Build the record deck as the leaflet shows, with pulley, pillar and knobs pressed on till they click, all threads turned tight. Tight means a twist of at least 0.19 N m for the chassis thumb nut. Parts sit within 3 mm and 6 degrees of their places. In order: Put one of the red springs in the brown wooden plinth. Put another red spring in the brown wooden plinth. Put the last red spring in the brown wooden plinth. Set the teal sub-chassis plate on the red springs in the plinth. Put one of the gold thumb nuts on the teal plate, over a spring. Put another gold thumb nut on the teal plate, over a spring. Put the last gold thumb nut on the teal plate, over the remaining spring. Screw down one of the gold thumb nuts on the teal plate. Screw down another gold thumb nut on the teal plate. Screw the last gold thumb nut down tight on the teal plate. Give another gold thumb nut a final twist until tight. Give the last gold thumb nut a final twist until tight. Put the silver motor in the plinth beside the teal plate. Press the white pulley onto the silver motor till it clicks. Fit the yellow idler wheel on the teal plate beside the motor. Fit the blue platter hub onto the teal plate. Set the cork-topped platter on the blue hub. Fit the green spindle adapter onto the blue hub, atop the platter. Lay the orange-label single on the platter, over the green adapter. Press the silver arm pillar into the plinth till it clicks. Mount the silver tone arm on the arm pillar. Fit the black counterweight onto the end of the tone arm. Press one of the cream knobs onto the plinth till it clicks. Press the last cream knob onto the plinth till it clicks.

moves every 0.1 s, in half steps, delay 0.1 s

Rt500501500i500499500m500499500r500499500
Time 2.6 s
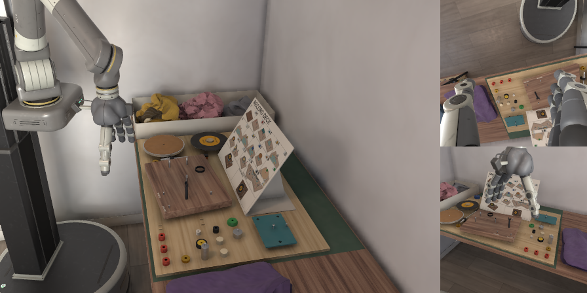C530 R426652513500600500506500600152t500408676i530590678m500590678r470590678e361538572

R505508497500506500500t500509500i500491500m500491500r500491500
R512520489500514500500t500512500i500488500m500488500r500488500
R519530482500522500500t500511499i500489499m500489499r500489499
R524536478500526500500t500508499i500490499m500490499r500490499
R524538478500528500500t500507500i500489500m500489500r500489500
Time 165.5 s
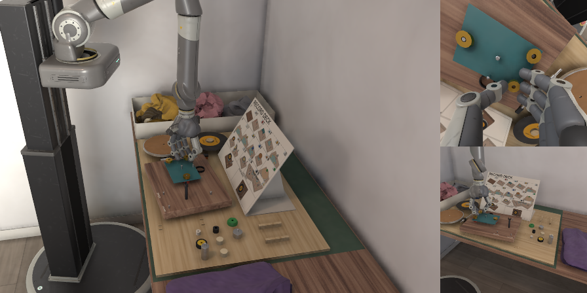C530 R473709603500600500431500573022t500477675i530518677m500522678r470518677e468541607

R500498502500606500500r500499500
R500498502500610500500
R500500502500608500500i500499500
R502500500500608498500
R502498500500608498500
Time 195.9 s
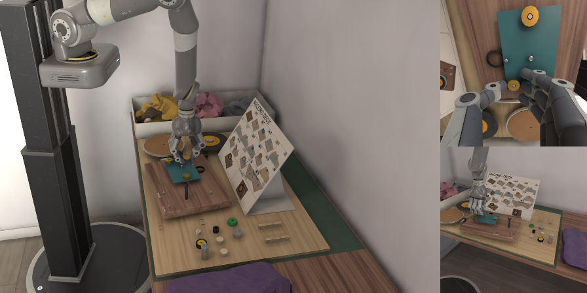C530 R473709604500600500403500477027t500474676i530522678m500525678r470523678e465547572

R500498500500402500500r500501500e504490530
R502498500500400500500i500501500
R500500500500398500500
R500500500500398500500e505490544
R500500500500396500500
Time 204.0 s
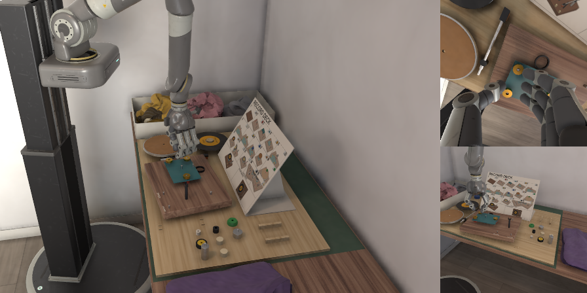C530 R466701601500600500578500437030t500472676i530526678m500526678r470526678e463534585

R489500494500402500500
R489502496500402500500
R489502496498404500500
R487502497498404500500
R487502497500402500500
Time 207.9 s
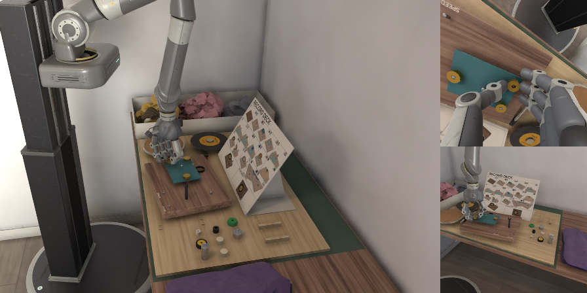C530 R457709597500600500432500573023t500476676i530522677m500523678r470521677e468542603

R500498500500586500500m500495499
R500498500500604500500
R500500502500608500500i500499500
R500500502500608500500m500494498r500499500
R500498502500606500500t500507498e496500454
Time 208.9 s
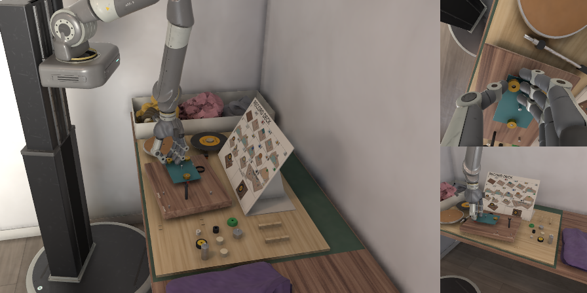C530 R456709597499600500586501551022t500477676i530519677m500522678r470519677e467543584

R502500500502606500500
R504500499502606500500i500499500r500499500
R504498499500606500500
R502498500500606498500e479520431
R502500500500606498500e475528424
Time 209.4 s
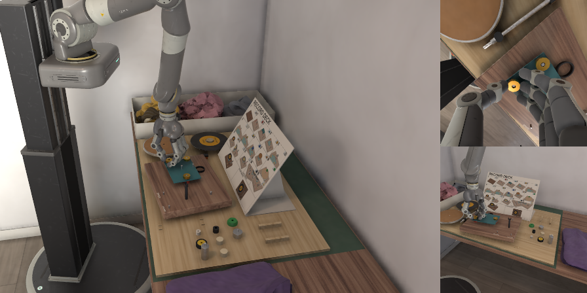C530 R456709598500600500583500444022t500477676i530519677m500522678r470518677e462547563

R502500498500606500500t500508498m500494499
R502500498500608500500i500499500m500494498e473528434
R502500498500608498500
R502498498500606498500m500493498e471532441
R502500498500604500500
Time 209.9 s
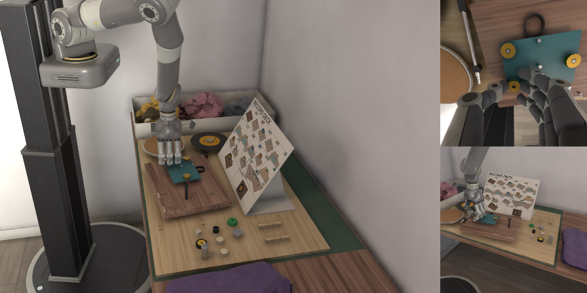C530 R456709598500600500505500400021t500477676i530518677m500522678r470518677e457554549

R500500498502602500500m500494498e474528455
R500500498500602498500t500507498i500501500
R500500498500602498500t500505498m500495498r500501500e475530460
R500500498500602500500m500496499
R498500498500600500500m500495498e476528466
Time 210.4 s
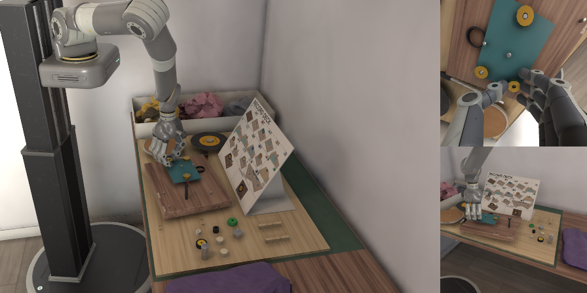C530 R457709598500600500419500441021t500477676i530518677m500522678r470518677e450562537

R498500498500570500500t500506498m500494498
R498500500500530500500t500508497i500499500m500493498r500499500
hold
hold
Rt500507498m500494499
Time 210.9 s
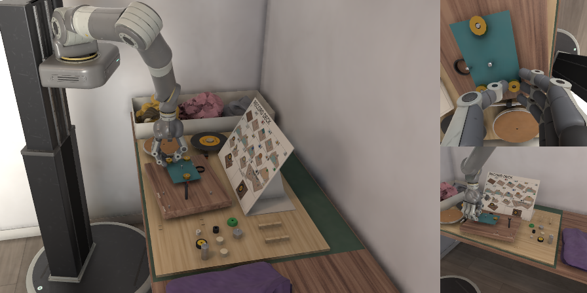C530 R457709597500600500401500489021t500478676i530518677m500522678r470518677e447566533

Rt500503499m500497499
R498498500t500499500i500501500m500501500r500501500
Rt500498500i500502500m500502500r500502500
Rt500497500i500504500m500503500r500504500
Rm500503500
Rm500501500
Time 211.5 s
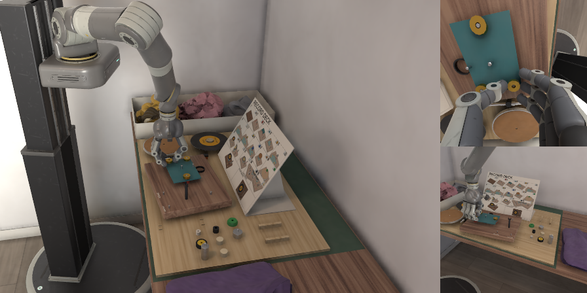C530 R456709597500600500401500489026t500475676i530520677m500525678r470520677e447566533

hold
R500500500500498500500t500499500i500502501r500502501
R500500500500468500500i500502501
R502500500500428500500i500502501r500502501e514482519
R502500500500404500500i500502500
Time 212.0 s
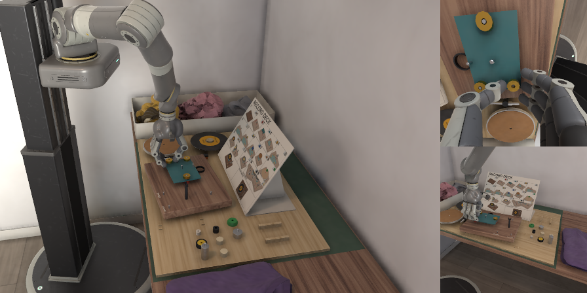C530 R456709597500600500407500463028t500473676i530523678m500525678r470523678e449564535

R500500500500398500500r500501500e521474530
R500500500500396500500i500501500r500501500
R500500500500398500500e520476535
R502500500500398500500
R500500500500394500500
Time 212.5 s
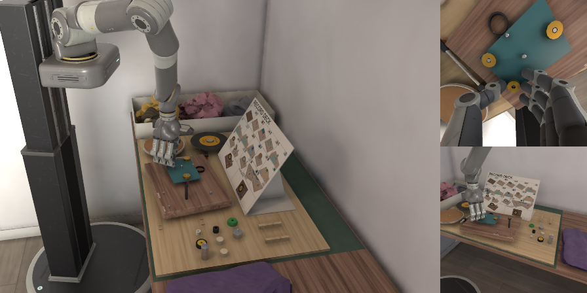C530 R456709597500600500479500402028t500473676i530524678m500525678r470524678e455556545

R500498500500392500500e523470550
R500500500500394500500
R500500500500394500500e523474556
R500500502500392500500
R500498502500392500500e523474567
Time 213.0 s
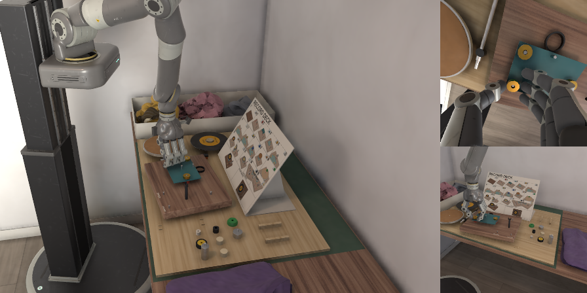C530 R457709597501600500573500432028t500473676i530524678m500525678r470524678e461549560

R502498500498394500500e521476567
R500500500498394502500
R500500500500392502500
R500500500500392500500
R500500500500394500500e510492553
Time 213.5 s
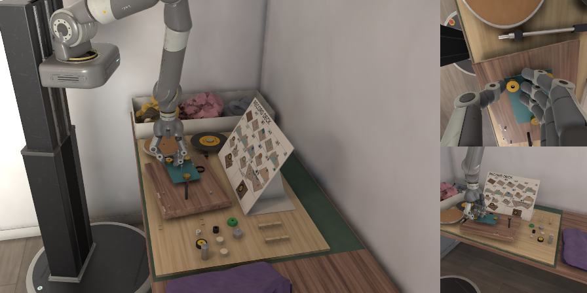C530 R457709598500600500596500528029t500473676i530524678m500525678r470524678e466543578

R500500500500394500500
R500500500498394500500
R498500500498394500500
R500500500500394500500
R500500500500394500500
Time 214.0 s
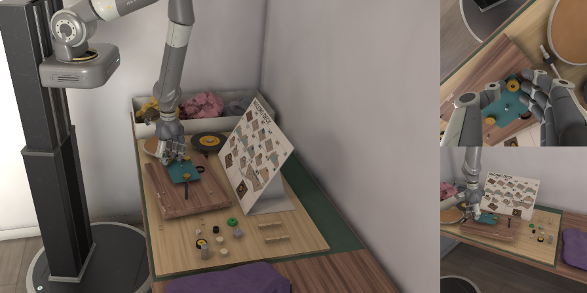C530 R457709598500600500526500597029t500473676i530524678m500525678r470524678e468542592

R500500500500394500500e503498534
R500500500500394500500
R500500500500394500500
R500500500500416500500
R500500500500458498500
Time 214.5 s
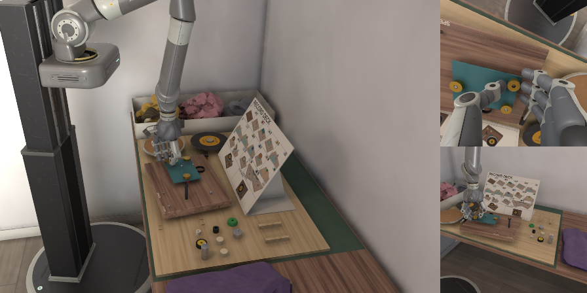C530 R457709598500600500435499576029t500473676i530524678m500525678r470524678e468542601

hold
R498500500500500500500
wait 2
Rt500502500m500499500
Rt500505499i500498500m500498500r500498500
Rt500507498i500497499m500496499r500497499
Rt500508497i500496499m500495499r500495499
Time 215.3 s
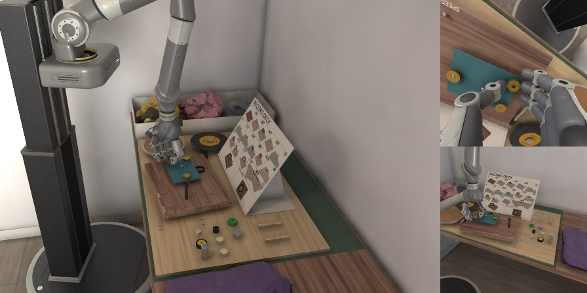C530 R457709598500600500432500573025t500475676i530524678m500524678r470524678e468542602

hold
Rt500507498i500497500
R498500500500522500500m500495499
R498500500500564500500r500499500
R498500502500596500500t500507498
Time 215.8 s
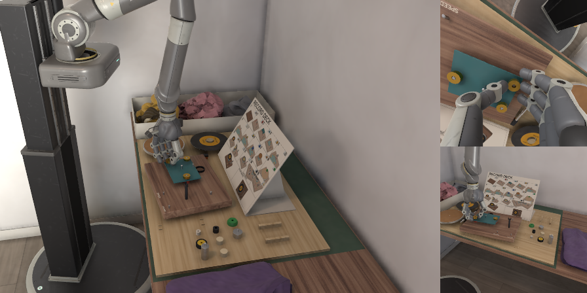C530 R457709597500600500442500581023t500477675i530519677m500523678r470519677e468542600

R500500500500608500500r500499500
R500500502500608500500
R500500502500608500500i500499500r500499500e496500452
R500500502500608500500
R504500499502608500500t500508498
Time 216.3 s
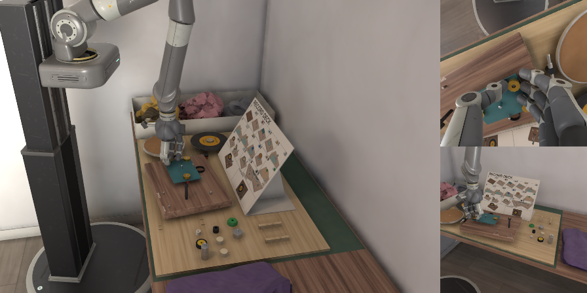C530 R456709598500600500528500596023t500476676i530519677m500523678r470518677e468542591

R504500501502608500500m500495499r500499500
R502500502500608500500
R504500501500608500500
R504500499500610498500e487512433
R504500499500608498500
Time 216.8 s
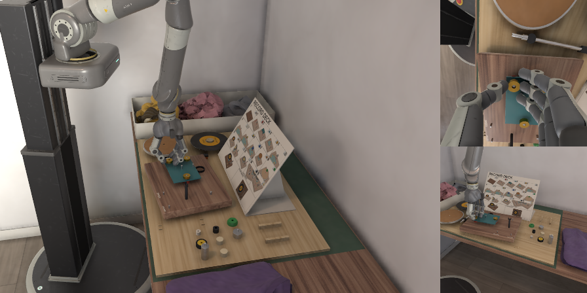C530 R456709598500600500597500525022t500477676i530518677m500522678r470517677e466544579

R504500499500608500500e482518426
R503500497500608500500t500508497
R503500497500608498500
R502500498500608498500
R502500498500608500500e472530430
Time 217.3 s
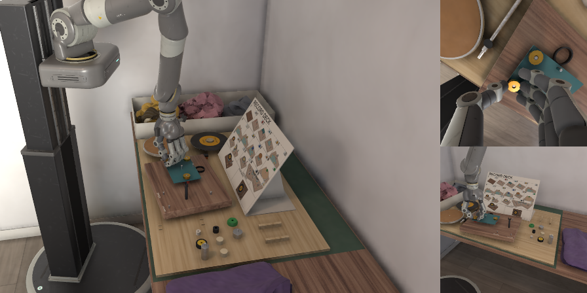C530 R456709598500600500571500430021t500477676i530518677m500522679r470517677e461549560

R502500498500608500500
R501500496500608498500i500499500m500494498r500499500
R502500498500606498500e472530445
R500500498500604500500
R499500496502604500500e472530455
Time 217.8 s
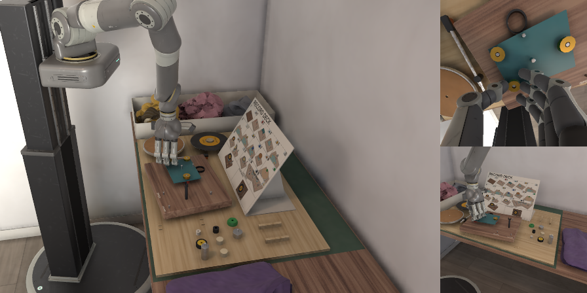C530 R457709598500600499477499403021t500478676i530518677m500523679r470517677e454557544

R500500498500602500500e472532455
R498500498500602500500t500507498
R498500498500602498500e476528466
R498500500500592498500
R498500500500554500500r500501500
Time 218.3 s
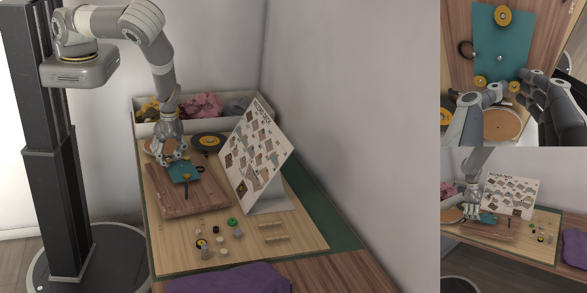C530 R457709597500600500406500465021t500478676i530517677m500523678r470516677e448565534

R498500500500518500500t500506498
hold
Rt500505498i500501500m500495498
Rt500504499m500496499
Rt500501500i500501500m500499500
Rt500499500m500501500r500501500
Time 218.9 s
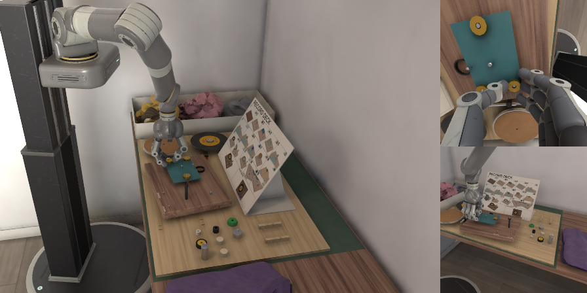C530 R457709597500600500401500489023t500477676i530518677m500523679r470517677e446567532

Rt500498500i500502500m500502500r500502500
Rt500497500i500503500m500504500r500504500
Ri500503500m500503500
Rm500501500
Rt500498500
R500500500500490500500e500500500
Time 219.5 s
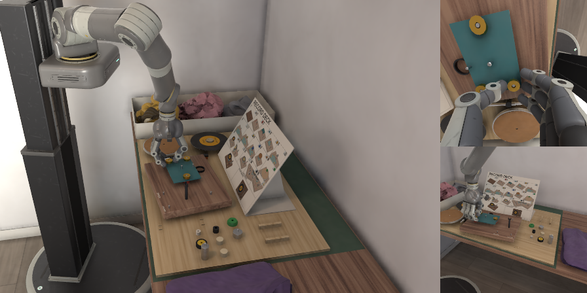C530 R456709597500600500401500489028t500474676i530521677m500526679r470521677e446567532

R500500500500452500500e509490512
R500498500500414500500e515478521
R502498500500400500500
R502500500500398500500i500502500r500502500e521472532
R500500500500398500500m500499500r500502501
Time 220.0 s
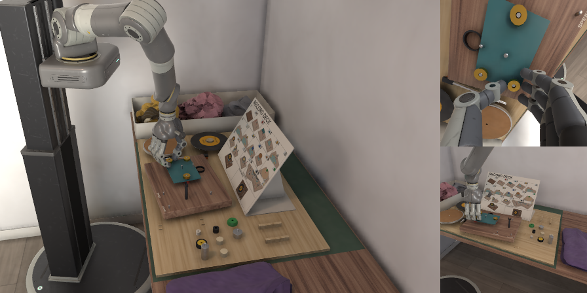C530 R457709597500600500427500432030t500473676i530522677m500526679r470521677e449562536

R500500500500398500500i500502501r500502501e523472538
R504500499498394500500m500496499e526472543
R508500500500392500500m500493498r500501500
R518498498500390498500m500490497e523468550
R525500501501388496500m500489497
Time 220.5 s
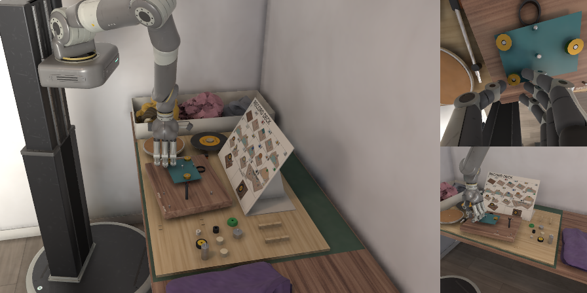C530 R454709597499600500516500401033t500473676i530524678m500530680r470524678e456555547

R515498503502390498500m500492497
R512498508502390498500m500496499e525472566
R500500502500390500500m500502500e522476565
R498500500500390500500m500503501
R499500504500392500500i500499499m500502501
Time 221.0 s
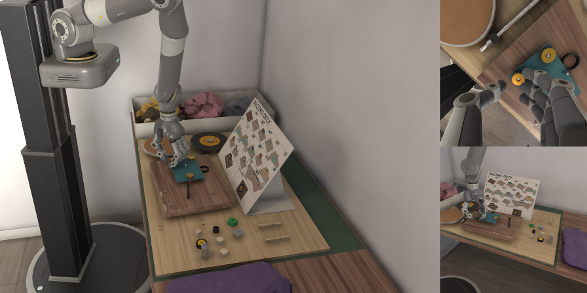C530 R457709597501600500597500474029t500473676i530526679m500526678r470524678e463546567

R497500507500392500500e516484566
R495500507500392502500i500498499
R493500506498392502500m500492498e513492561
R491502504498392502500m500488498e512496555
R490502502500392502500m500486497
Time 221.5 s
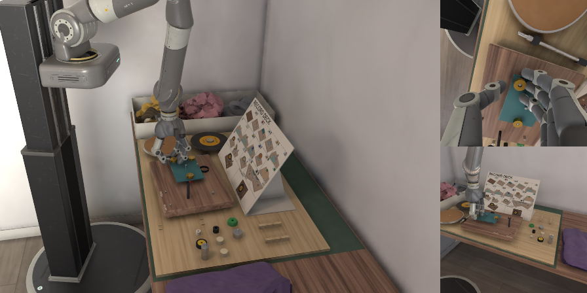C530 R458709598501600500572499569037t500473676i530524678m500534680r470524678e467542583

R492502500500392502500m500484496
R493502497498392500500m500485496
R497500497498392500500m500487496
R498500498498392500500m500490497
R498500498500394500500
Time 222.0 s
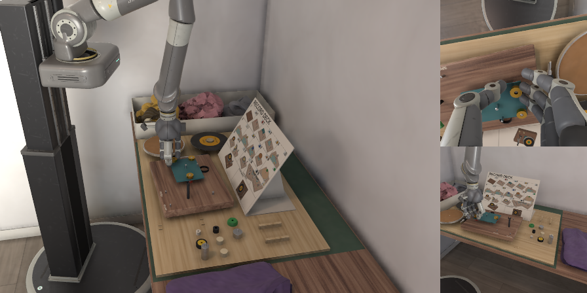C530 R457709598500600500477500597022t500473676i530524678m500519676r470524678e468542596

R498500500500398500500m500500501e501500533
R500500500500432500500m500506502
R500500500500472500500i500501500m500507502
Rm500506501
hold
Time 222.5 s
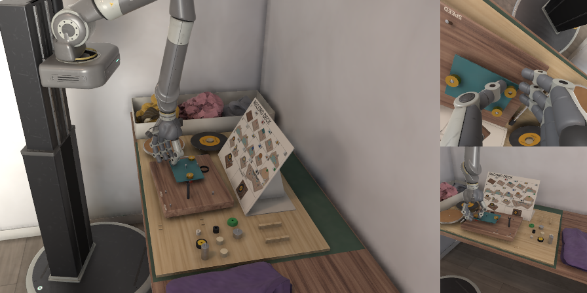C530 R457709598500600500431500573026t500473676i530525678m500523678r470524678e468542600

Rt500503499i500498500m500499500r500498500
Rt500505500i500496500m500496500r500495500
Rr500496500
Rt500501500i500499500m500501500r500499500
Rt500504499i500499500m500499500r500499500
Rt500506497i500498499m500498499r500498499
R500500500500504500500t500507497
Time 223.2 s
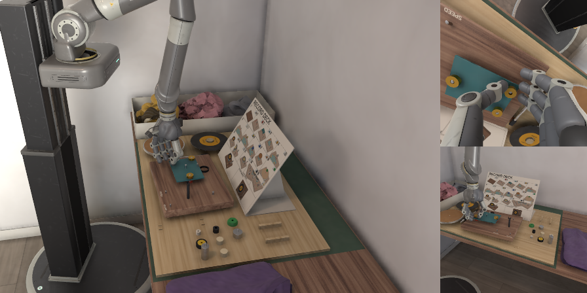C530 R457709598500600500432500573021t500477676i530522678m500521678r470521678e468542601

R500500500500538500500t500507498i500497499m500497499r500497499
R500500502500580500500m500498500
R500500500500602500500i500498500
R500500500500608500500i500498500m500498500r500498500
R500500498500608500500t500494502i500501501m500502501r500500501
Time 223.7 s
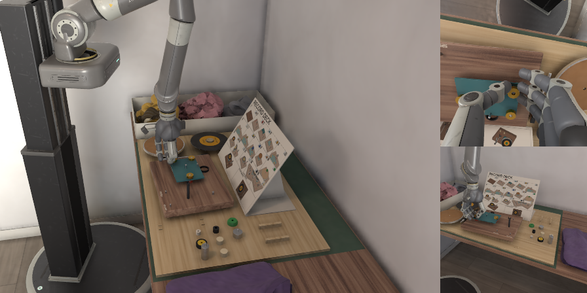C530 R457709598500600500486500599010t500484673i530518677m500518677r470521678e468542594

R501500496500608500500m500502501e496502452
R503502493500608500500i500502501r500496499
R502502491500608500500
R502502489500610500500m500492499r500493499e492508442
R500502490500610500500m500488498r500495499e490512435
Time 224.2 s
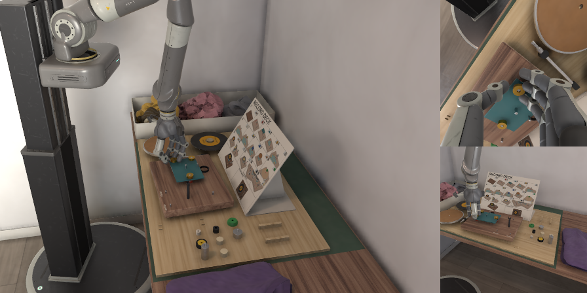C530 R457709599500600500577499564029t500479675i530519678m500531680r470521678e466543582

R499504488498610500500m500485497r500499500e489516433
R495504489498608502500m500483496r500501500e487520433
R492504492500610502500m500481495r500502500e483522430
R491504498500608502500m500479494e483524430
R492502500500608502500m500480494e479526431
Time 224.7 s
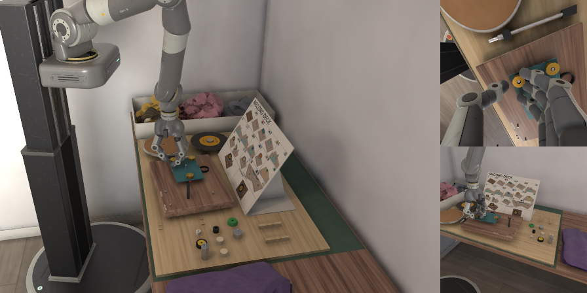C530 R458709597500600500594499466024t500478675i530520678m500525679r470519678e462547563

R494502499500608500500m500483495
R494500501500608500500
R497500503500608500500i500499500e477530440
R500500502500606500500m500497499
R500500500500606498500e471536441
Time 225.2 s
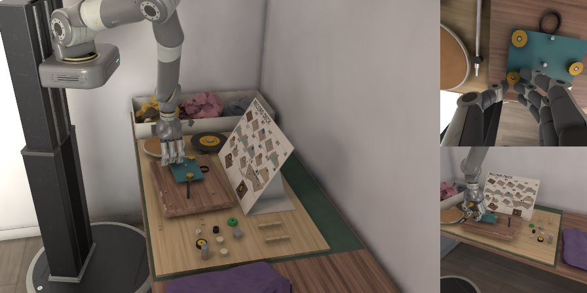C530 R456709598499600500529500404007t500478675i530520678m500509675r470520678e457553550

R500500498500606498500m500509503
R503502495500604498500t500501500m500511503
R507502494500604498500m500510503e475530460
R510502490498604498500t500505499e473532459
R511504483498602500500t500507499e477528468
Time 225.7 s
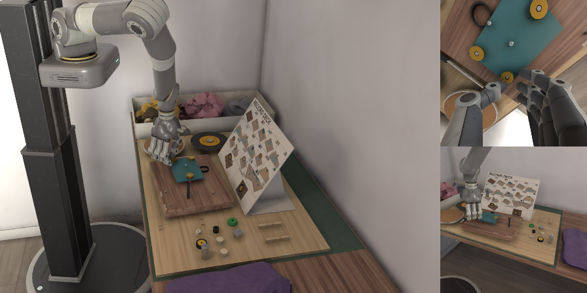C530 R455709600500600501428501431023t500472677i530520678m500518677r470520678e449563536

R508506480496602501500t500511498e471536461
R500508480496584501500t500515497m500501500e472536463
R489506486498544500500t500517496e483520479
Rt500519495e494508493
Rt500520494
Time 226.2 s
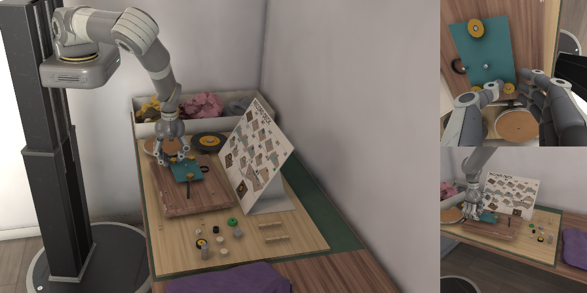C530 R458709597501600500400501491027t500469678i530520678m500520678r470520678e444569529

R487504505t500521494
R498500500500500500500t500521493
Rt500522493
Rt500520493
hold
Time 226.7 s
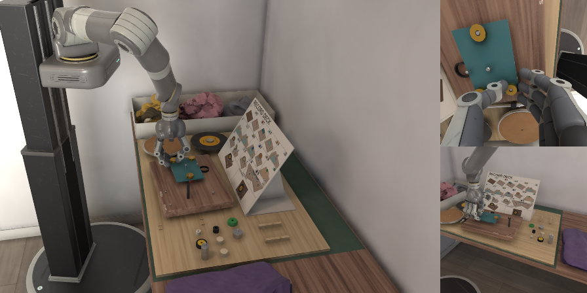C530 R460709596502600499400502492018t500478676i530520678m500520678r470520678e444569529

hold
Rt500513495
hold
Rt500508497
Rt500500498i500506500m500506500r500506500
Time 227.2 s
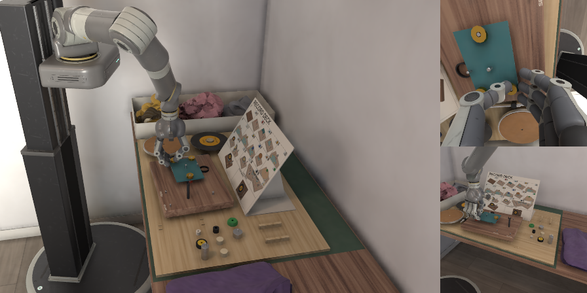C530 R460708596503600499400503492012t500485674i530520678m500520678r470520678e443568529

Rt500497499
R489504506t500495499
Rt500495500
Rt500494501m500501500
Rt500494502i500501500
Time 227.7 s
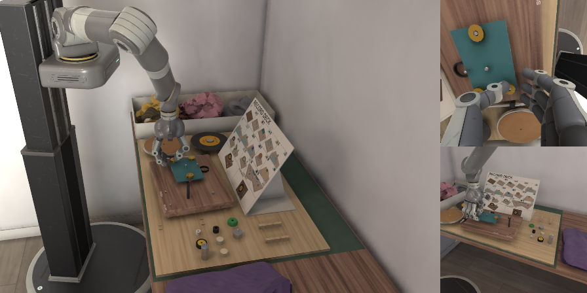C530 R458708596502600499400502492023t500479673i530525678m500526678r470526678e443568529

R493506506500496502500t500493503
R487508507501496504500t500493503
R487496507501496504500t500492503
R491480506501494504500t500493503e499480504
R497474505500482502500e497474505
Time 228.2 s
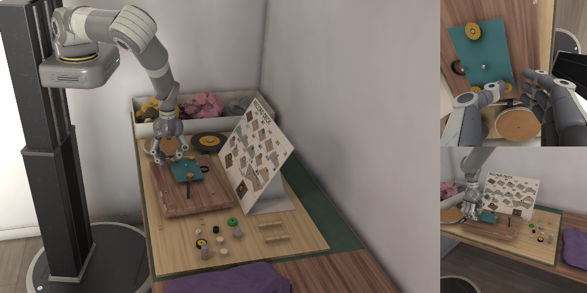C530 R457706597501600500400501490032t500470676i530526678m500526678r470526678e443566529

R498476500500464502500t500500501e500468510
R500484500500442502500t500502500e505470513
R500490500500422500500e510472518
R500492500500410500500e510474518
R498494500500406500500e511476520
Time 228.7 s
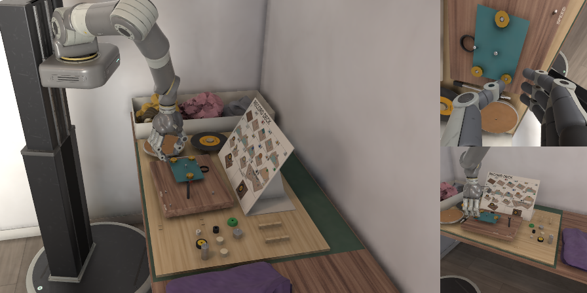C530 R456702597500600500417500444032t500470676i530526678m500526678r470526678e444560532

R500496500500406500500e513476522
R500498500500406500500e513478522
R502498500500404500500e511480520
R500498500500404500500
R500500500500404500500e514478528
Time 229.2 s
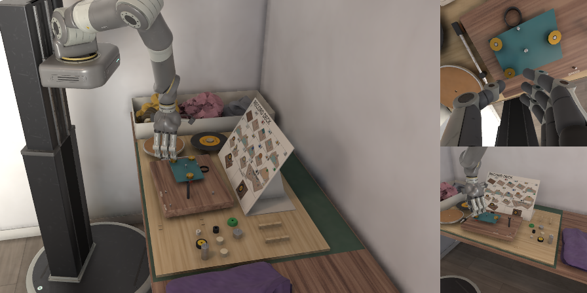C530 R457701598500600500494500400032t500471676i530526678m500526678r470526678e447554538

R500500502500406500500e514482526
R500500500500406500500e514482528
R500500498500404500500e515480530
R500500500500406500500e513480530
R500500502500406500500e516480535
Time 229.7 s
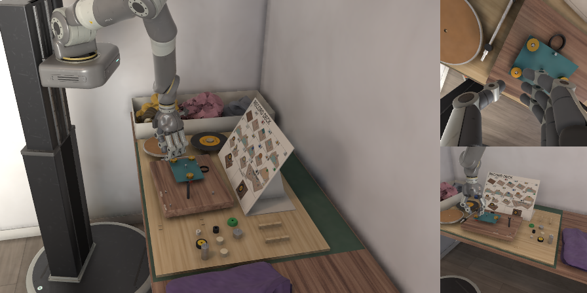C530 R457701598501600500580500441032t500471676i530526678m500526678r470526678e452547547

R500502500498406500500e519480541
R500502500498404500500e517480541
R500500500500404500500
R500500500500404500500e516480544
R500502500498406500500
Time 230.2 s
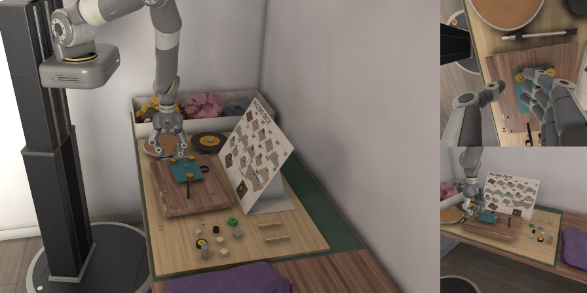C530 R457701598501600500596499527032t500471676i530526678m500526678r470526678e456541558

R500504500498406502500e519484551
R500502500500406502500
R500502498500406500500
R498502498500406500500
R500502500500406500500e512490553
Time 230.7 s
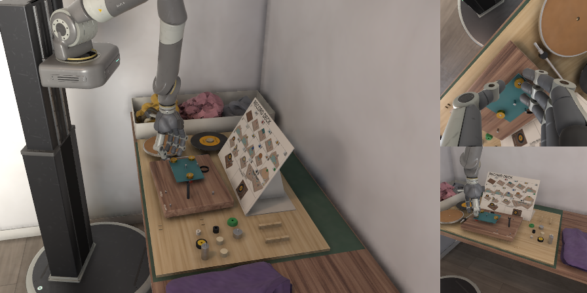C530 R456702598500600500546500589032t500471676i530526678m500526678r470526678e460538570

R500502502500406500500
R500502500500408500500
R500502500498416500500
R500504500498426500500
R500502500500438500500e507498541
